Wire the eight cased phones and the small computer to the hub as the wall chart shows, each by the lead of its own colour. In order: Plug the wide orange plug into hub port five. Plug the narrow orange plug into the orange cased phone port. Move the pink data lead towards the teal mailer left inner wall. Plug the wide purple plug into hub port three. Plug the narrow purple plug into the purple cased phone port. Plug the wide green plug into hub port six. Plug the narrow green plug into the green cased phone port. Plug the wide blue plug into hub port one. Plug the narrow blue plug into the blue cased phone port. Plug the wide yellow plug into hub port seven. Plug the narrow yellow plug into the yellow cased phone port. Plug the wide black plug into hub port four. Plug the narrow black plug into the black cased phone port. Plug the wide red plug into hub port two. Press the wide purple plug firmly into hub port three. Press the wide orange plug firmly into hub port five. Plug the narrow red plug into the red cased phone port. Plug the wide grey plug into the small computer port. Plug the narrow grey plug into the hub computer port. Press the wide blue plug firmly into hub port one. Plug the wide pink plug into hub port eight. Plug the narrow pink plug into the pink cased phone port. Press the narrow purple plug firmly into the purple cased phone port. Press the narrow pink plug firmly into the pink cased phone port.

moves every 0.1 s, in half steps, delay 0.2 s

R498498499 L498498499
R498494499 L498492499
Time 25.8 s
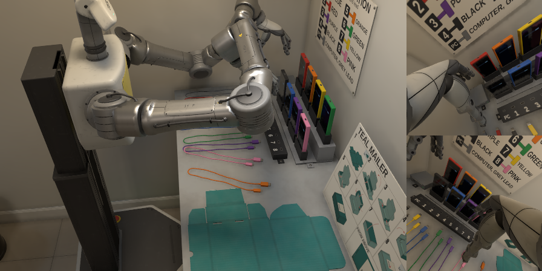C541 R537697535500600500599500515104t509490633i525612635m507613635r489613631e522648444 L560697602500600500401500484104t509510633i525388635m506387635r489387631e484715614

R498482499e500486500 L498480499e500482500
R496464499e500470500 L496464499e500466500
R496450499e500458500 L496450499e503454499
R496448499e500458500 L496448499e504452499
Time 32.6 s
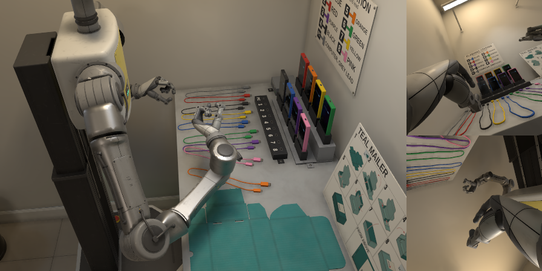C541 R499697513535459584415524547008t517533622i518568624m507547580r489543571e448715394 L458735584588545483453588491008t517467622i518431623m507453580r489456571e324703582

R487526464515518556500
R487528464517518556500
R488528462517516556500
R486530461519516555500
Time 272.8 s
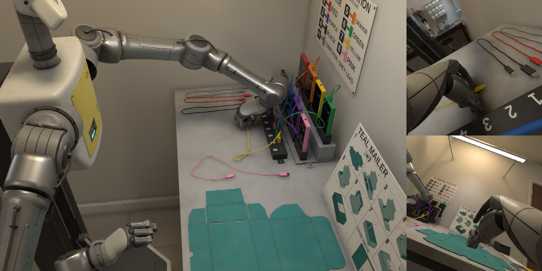C541 R455733413581544539547412502009t517533622i518568624m507547581r489544571e396688322 L533758564499598518600500507007t517466621i519434622m506453580r489457571e483672563

Lt501488497i502511496m501500496r500500497
Lt501481494i503517492r500500497
Lt503473489i505523486m500500497r500500497
Lt503471487i506524484m500500497r500500497
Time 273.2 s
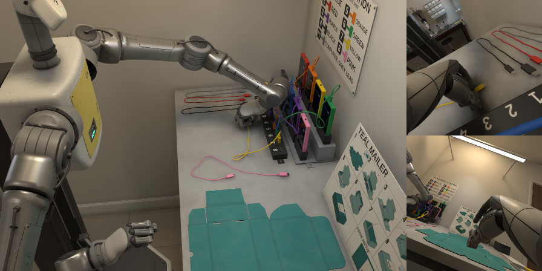C541 R455733413581544538547412502009t517533622i518568624m507547581r489544571e396688322 L533758564499598517600500507000t518461619i519439620m507453577r489457569e483673563

R496498503 Lt503472487i505523485m500500497r500500497
Lt503472487m500500497r500500497
Lt503472487m500500497r500499497
L494510504t503471486i505524484m500500497r500499497
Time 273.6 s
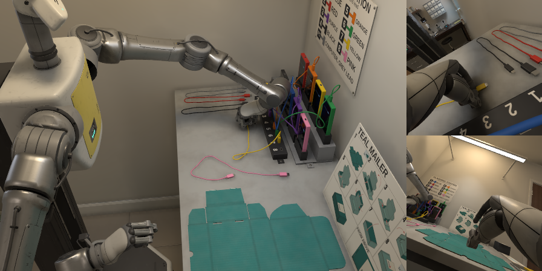C541 R455733413581544538547412502009t517533622i518568624m507547581r489544571e396688322 L534758564499598517600499507000t519457619i520443619m507453573r489457565e483673563

L494498504t503471485i505524483m500500497e500492500
L494480504t503471485m500499497r500499498
L496446505t503472486i505525483
L497422501t502476488i504522486r500499499
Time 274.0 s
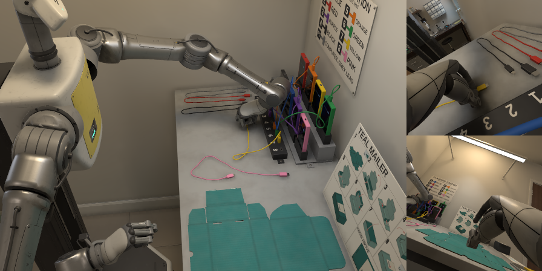C541 R455733413581544538547412502009t517533622i518568624m507547581r489544571e396688322 L533758564499598517600500507000t519456620i520442621m507453570r489456562e483672564

L496442500t502481491i504519489m500499499r500499498
L496476500t502477488i504521486
Lt502477488r499499499
Lt502482492i504516491m500499499r499499499
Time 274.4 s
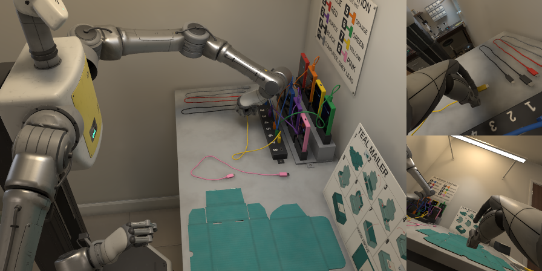C541 R455733413581544538547412502009t517533622i518568624m507547581r489544571e396688322 L533746564499598517600500506000t519457622i520443622m507452567r489454560e482664570

Lt502485493i503514492r500499500
Lt502484493
Lt502484493i503515492m500500501
Lt502484493
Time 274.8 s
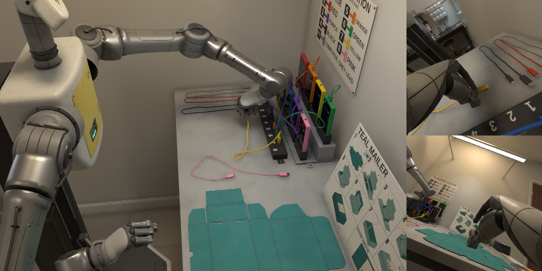C541 R455733413581544538547412502009t517533622i518568624m507547581r489544571e396688322 L533746564499598517600500507000t518457622i520443623m507451567r489453559e482664570

L497490501500498496500t502483492
L497472501499494488500t502483492i503515491
L496446498499490479500t502481491i503517489r500500501e479452554
L492418494498486471500t502481491e463432575
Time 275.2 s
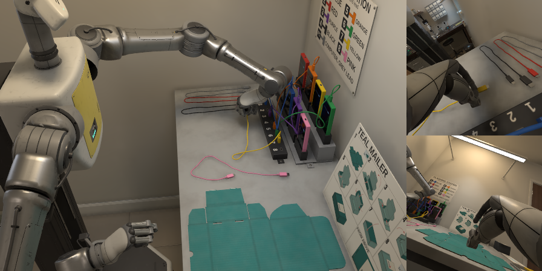C541 R455733413581544538547412502009t517533622i518568624m507547581r489544571e396688322 L533745564501598517600498508000t518457623i520443623m507451567r489453559e482663571

L490398489498482462500t503477488i504520486e453424582
L491392482496478456500t503474486i504524484e443428579
L496394476493476455500t504471483i506526480e445436567
L502400472491474454500t504468480i506529477e449444553
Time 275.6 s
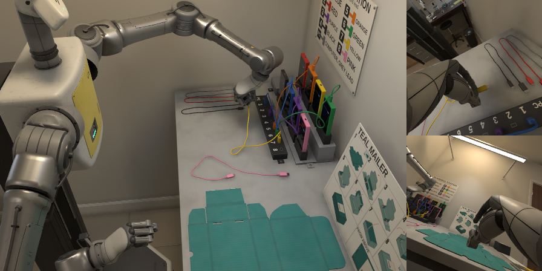C541 R455733413581544539547412502009t517533622i518568624m507547581r489544571e396688322 L533725562526595519593471520000t518457623i520443623m507451568r489453560e471646591

L513406468489474453500t505464477i507531473
L519414465486474454500t505464477
L528418464482474454500t505464477
L537424464478474452500t505465477
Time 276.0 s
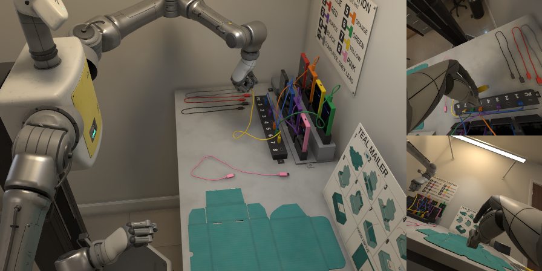C541 R455733413581544538547412502009t517533622i518568624m507547581r489544571e396688322 L536705555553583520573444539000t518456623i520443624m507451568r489453560e460636601

L546432464475472453500t505465477
L554440465472472456500t505465477i508532473
L560448471468474459500t505465477
L567456474466474460500t505465477
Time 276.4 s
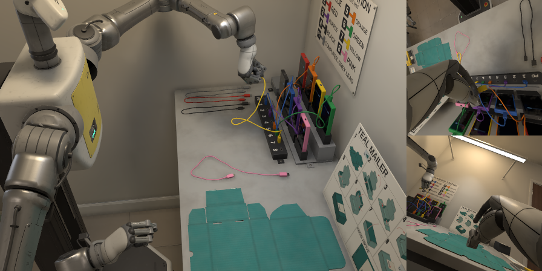C541 R455733413581544538547412502009t517533622i518568624m507547581r489544571e396688322 L547690547573566521542433561000t519456623i520443624m507451568r489453560e456635604

L574464479464474459500t505465476
L580472484461474460500t505465476
L584482491460476464500t505465476
L587490494459476465500t505465476
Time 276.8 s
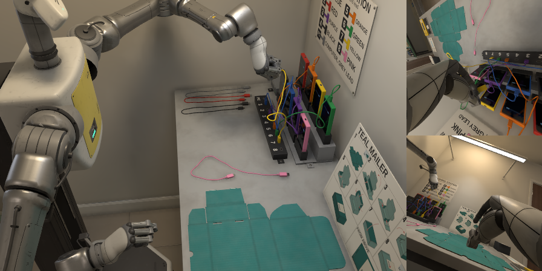C541 R455733413581544538547412502009t517533622i518568624m507547581r489544571e396688322 L563681543584549522511445583000t519456623i520443624m507451568r489453560e456643604

L589498498457476464500t505465476
L590506500457478464500t505465476
L582516503458478467500t505465476
L570524506463480471500t505465476
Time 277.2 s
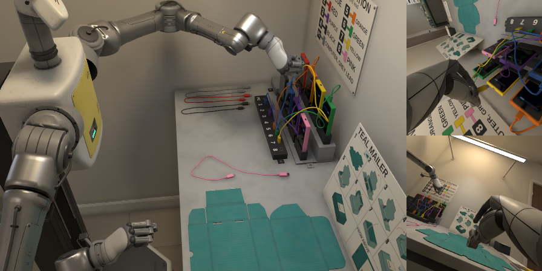C541 R455733413581544538547412502009t517533622i518568624m507547581r489544571e396688322 L582680542590536524486473595000t519456623i520443624m507451568r489453560e460660599

L556528508469482477500t505465476
L539528507477486483500t505465476
L522526506484490488500t505465476
L507522503492494494500t505465476
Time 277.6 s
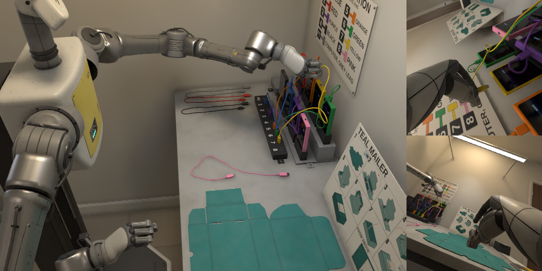C541 R455733413581544538547412502009t517533622i518568624m507547581r489544571e396688322 L595684543592528528472499596000t519456623i520443624m507451568r489453560e463681588

L499516502t505465476
Lt505465476
Lt505465476
Lt505465476
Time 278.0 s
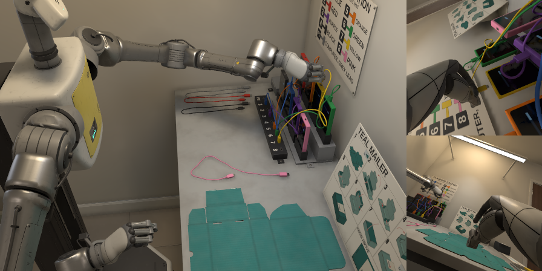C541 R455733413581544538547412502009t517533622i518568624m507547581r489544571e396688322 L596688544592527529469503595000t519456623i520443624m507451568r489453560e463687585

Lt505465476
Lt505465476
Lt505465476
Lt505465476
Lt505465476
Lt505465476
Lt505465476
Lt505465476
Lt505465476
L498500499t505465476
L498504499501496503500t505465476
L499506497502496505500t505465476
L498508499t505465476
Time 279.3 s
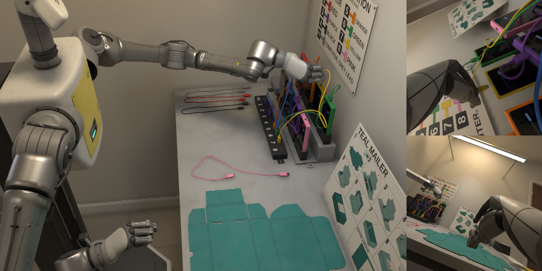C541 R455733413581544538547412502009t517533622i518568624m507547581r489544571e396688322 L596688544592527529469503595000t519456623i520443624m507451568r489453560e463687585

L497508501t505465476
Lt505465476
Lt505465477
Lt505465476
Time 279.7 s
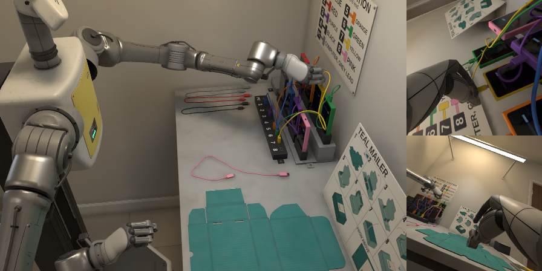C541 R455733413581544538547412502009t517533622i518568624m507547581r489544571e396688322 L596689543591529531467501595000t519456623i519443624m507451568r489453560e463688584

Lt505465476
Lt505465476
Lt505465476
Lt505465476
Lt505465476
Lt505465476
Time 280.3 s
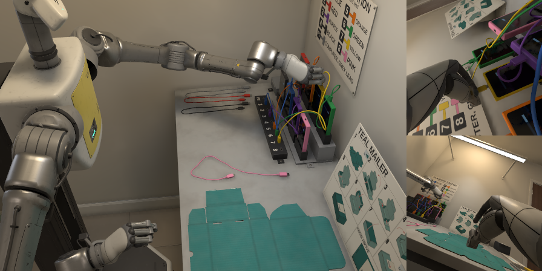C541 R455733413581544538547412502009t517533622i518568624m507547581r489544571e396688322 L596689543591529531467501595000t519456623i519442624m507451568r489453560e463688584

Lt505465477
Lt505465477
L499504502500498500500t505465476
L497508501t505465476
L497512501500498500500t505465476
L497516501t505465477
L499520502t505465477
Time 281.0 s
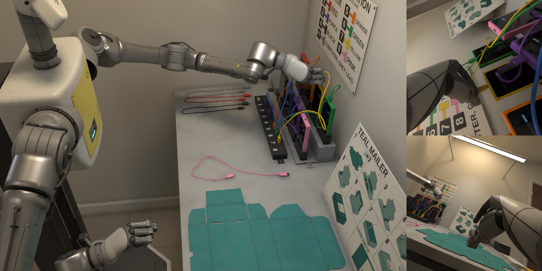C541 R455733413581544538547412502009t517533622i518568624m507547581r489544571e396688322 L596690543591528532467501594000t519456623i519442624m507451568r489453560e463688583

L499524502t505465477
L499526502t505465476
Lt505465476
Lt505464476
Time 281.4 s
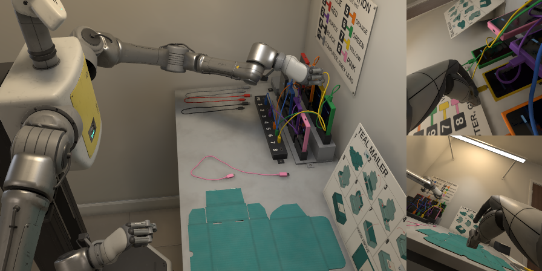C541 R455733413581544538547412502009t517533622i518568624m507547581r489544571e396688322 L595690543591527532466501594000t518456623i519443624m507451568r489453560e463690582

Lt505464476
Lt505464476
Lt505464476
L501526503t505464476
L501528503t505464476
L501530503t505464476
L502532505498498504500t505464476
Lt505464476
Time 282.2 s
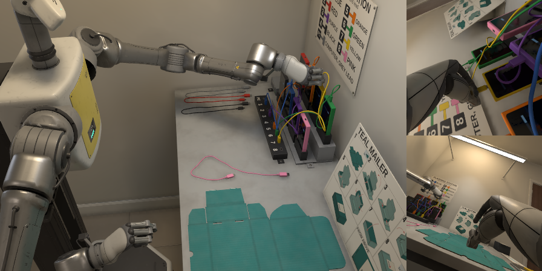C541 R455733413581544538547412502009t517533622i518568624m507547581r489544571e396688322 L595690543591527532467501594000t518456623i519443624m507451568r489453560e463690582

L499534506t505464476
L498528504t505465476
Lt505465477
L499530502t505465477
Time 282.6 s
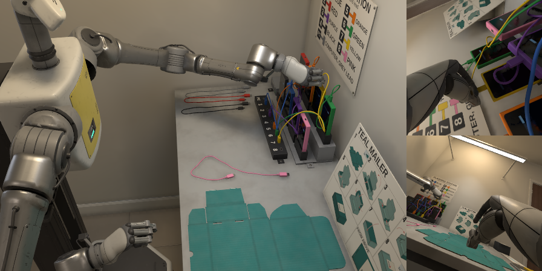C541 R455733413581544538547412502009t517533622i518568624m507547581r489544571e396688322 L596691543591527532466501594000t519456623i519443624m507451568r489453560e463691582

Lt505465477
Lt505464476
Lt505464476
L501526503t505465477i508531474m500501500
L499514502t503476485i505522483m500500502r500502503
L497502501t500495495i501504495m500502507r500501505
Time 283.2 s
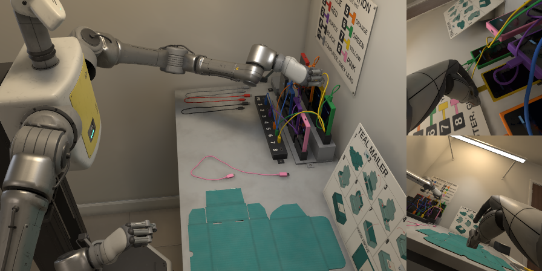C541 R455733413581544538547412502009t517533622i518568624m507547581r489544571e396688322 L595691543591527532466502594000t518456623i519443624m507451568r489453560e463691582

L497500501t499508499i499491500m500503509r500503509
Lt498510500i498489501m499501509r500501506
Lt498511501i498488502r500501505
L493498501i499495501m500500502r500501503
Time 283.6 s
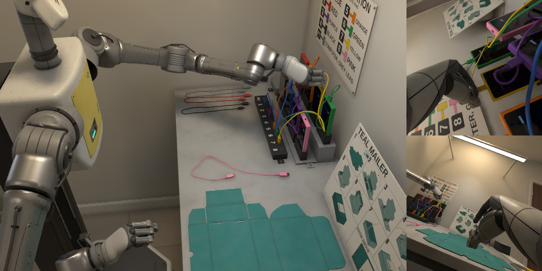C541 R455733413581544538547412502009t517533622i518568624m507547581r489544571e396688322 L596691543590529532466501594000t518459621i519439622m507454575r489456567e463690583

Lt500502500i500499500m500500502r500501502
L495498502t500499500i500502500
L486494498
L475492493502502496500
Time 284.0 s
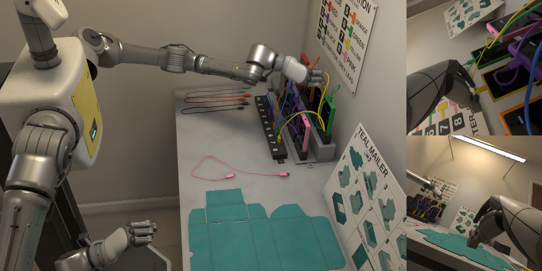C541 R455733413581544538547412502009t517533622i518568624m507547581r489544571e396688322 L595691543590529533466501594009t517468622i518431624m507453580r489457571e462690583

L462490491505506489500t500499500
L452494493512512479500
L448502502520520467500
L447514515528526458500
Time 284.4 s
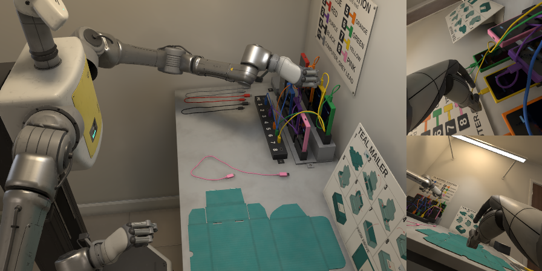C541 R455733413581544538547412502009t517533622i518568624m507547581r489544571e396688322 L589689541592523531468500595008t517466622i518432624m507453580r489457571e459693585

L442522524534528456500
L440528529537528458500
L440530534540528461500
L441532536542530467500
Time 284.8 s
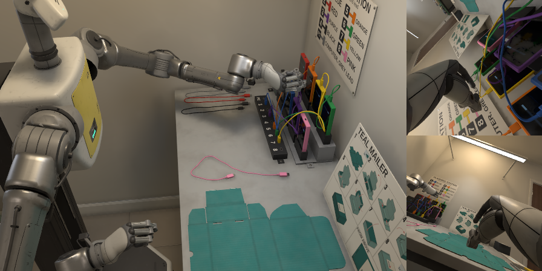C541 R455733413581544538547412502009t517533622i518568624m507547581r489544571e396688322 L577692544598487512486483598007t517466622i518432624m507453580r489457571e443701593

L443536537545532470500
L446536539545534475500
L449538538547536480500
L453534535550536483500
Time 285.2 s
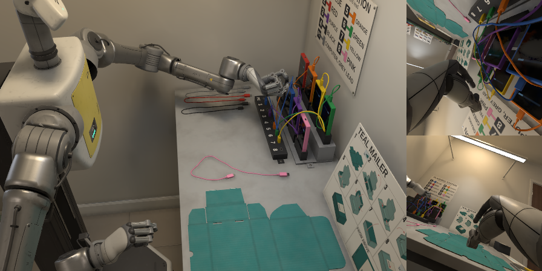C541 R455733413581544538547412502009t517533622i518568624m507547581r489544571e396688322 L566697550594468487499459591007t517466622i518432624m507453580r489457571e435697600

L457532531550538488500
L461530526549538494500
L466530522549538499500
L468530516550538501500
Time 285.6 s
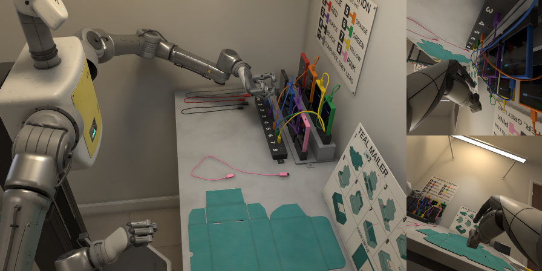C541 R455733414581544538547412502009t517533622i518568624m507547581r489544571e396688322 L556705555582469452514430570007t517466622i518432624m507453580r489457571e433685608

L468528516553538505500
L468526516554538507500
L467524522553536509500e536428499
L467524529555532510500e534426498
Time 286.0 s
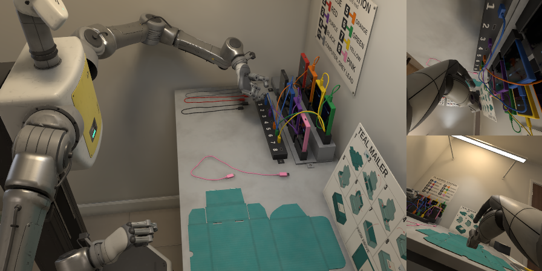C541 R455733414581544538547412502009t517533622i518568624m507547581r489544571e396688322 L548713557566493425530411534007t517466622i518432624m507453580r489457571e438672611

L465522537555530510500
L464522545556528513500
L461522550558526514500
L460520557558524514500
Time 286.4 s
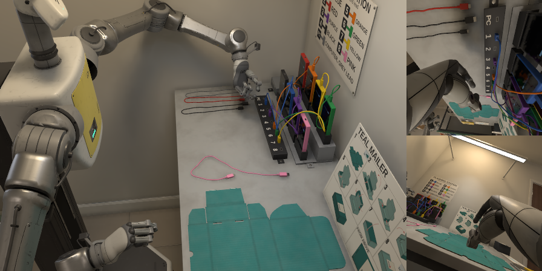C541 R455733414581544538547412502009t517533622i518568624m507547581r489544571e396688322 L539721564544532416540409486007t517466622i518432624m507453580r489457571e444655611

L459520560556522513500
L460524561556522513500
L460528561558522514500
L462530557558522512500
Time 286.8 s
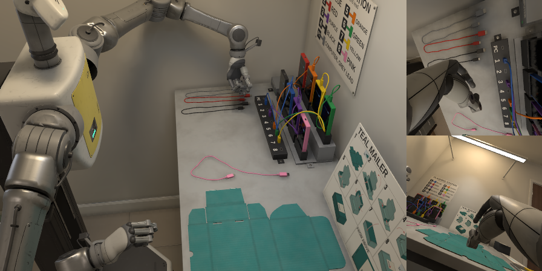C541 R455733414581544538547412502009t517533622i518568624m507547581r489544571e396688322 L531727575529562427541423451007t517466622i518432624m507453580r489457571e446647611

L463534551558522509500
L465538546557524507500
L469546538557526507500
L475552530555528506500
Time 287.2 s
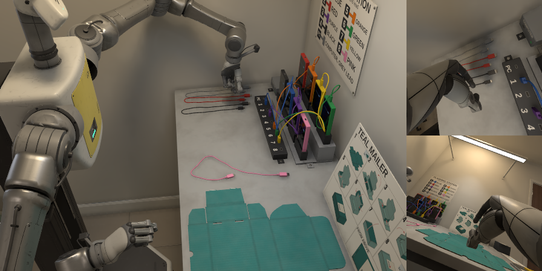C541 R455733414581544538547412502009t517533622i518568624m507547581r489544571e396688322 L522736589513590458534457416007t517466622i518432624m507453580r489457571e450640608

L481550522549528503500e543506469
L482546514544526501500e540512470
L488534507533520500500e534514474
L493524506522514499500e525514481
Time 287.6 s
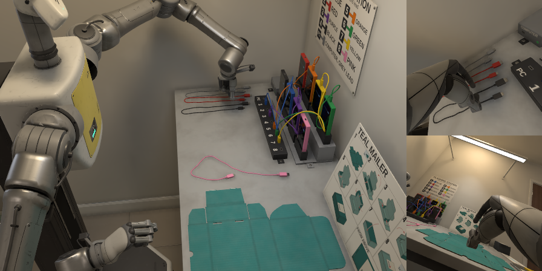C541 R455733413581544538547412502009t517533622i518568624m507547581r489544571e396688322 L517748595505599490516490402007t517466622i518432624m507453580r489457571e458641603

L496512503512508499500e515506487
hold
hold
L500500500
